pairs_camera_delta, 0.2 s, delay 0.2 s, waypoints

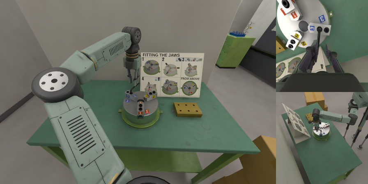R -29 -65 627, 0 78 62, -90 -27 34, 24. Base. Camera 527, 0 -78 -63

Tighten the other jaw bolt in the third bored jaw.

position x=+8 y=+16 z=+5 rotation rx=+0.0 ry=-0.9 rz=-0.8 | base forward=-1 left=-1 turn_left=+0.0
